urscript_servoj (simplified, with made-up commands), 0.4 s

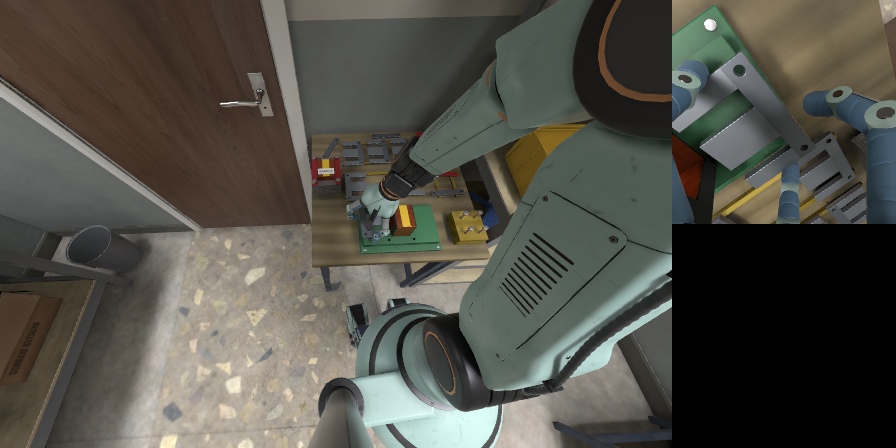R joints -2 10 138 43 27 -62, 309 88 914, 4 31 -95, 90 39 17, 90, tips 0 -68 146, 21 13 142, -54 39 146. Torso joints 265. Base. Camera 33 202 1492, 42 -6 -91, -13 -99 0
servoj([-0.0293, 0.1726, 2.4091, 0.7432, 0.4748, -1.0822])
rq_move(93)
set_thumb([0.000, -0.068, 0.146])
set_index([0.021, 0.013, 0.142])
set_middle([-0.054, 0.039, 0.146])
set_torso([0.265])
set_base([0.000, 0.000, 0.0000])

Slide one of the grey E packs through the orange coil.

servoj([-0.0277, 0.1662, 2.4452, 0.7731, 0.4557, -1.1203])
rq_move(119)
set_thumb([0.000, -0.047, 0.147])
set_middle([-0.035, 0.011, 0.145])
